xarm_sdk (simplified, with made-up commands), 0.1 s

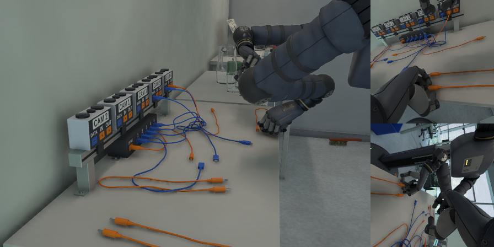R 477 -128 153, 10 68 -72, -96 26 12, 12, tips 17 28 106, 18 66 108, 7 44 74, -10 40 66, -22 39 60. L 370 -131 -4, 28 -21 -94, -70 -72 -5, 9, tips 18 -30 105, 18 -65 107, 7 -44 74, -10 -40 66, -21 -39 60. Base. Camera -19 980 397, 52 -79 -31, -83 -55 1
right.set_servo_cartesian([477.2, -128.1, 153.5, 170.6, 42.7, -111.9])
right.set_gripper_position(109)
right.move_thumb(17.3, 27.6, 106.1)
right.move_index(17.6, 66.2, 107.8)
right.move_middle(6.7, 43.7, 73.9)
right.move_ring(-10.3, 39.9, 65.8)
right.move_little(-21.6, 39.2, 59.7)
left.set_servo_cartesian([370.1, -131.1, -4.4, -177.2, -20.2, -45.2])
left.set_gripper_position(80)
left.move_thumb(18.0, -30.2, 105.0)
left.move_index(17.8, -64.9, 107.4)
left.move_middle(6.5, -43.6, 73.8)
left.move_ring(-9.9, -40.4, 66.4)
left.move_little(-20.7, -39.1, 59.6)
base.move(0.0, 0.0, 0.0)

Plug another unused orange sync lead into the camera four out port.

right.set_servo_cartesian([478.0, -128.4, 153.1, 170.6, 42.7, -111.9])
right.set_gripper_position(108)
right.move_thumb(17.3, 27.4, 106.1)
right.move_index(17.6, 66.0, 108.4)
right.move_middle(6.7, 43.7, 73.4)
right.move_ring(-10.4, 40.1, 65.8)
right.move_little(-21.1, 39.3, 59.1)
left.set_servo_cartesian([371.1, -130.3, -7.6, -177.0, -20.0, -45.2])
left.set_gripper_position(91)
left.move_thumb(17.6, -28.6, 106.4)
left.move_index(17.7, -65.0, 107.4)
left.move_middle(6.5, -43.5, 73.3)
left.move_ring(-10.0, -40.5, 66.6)
left.move_little(-20.3, -39.1, 59.4)
base.move(0.1, 0.0, 0.0)
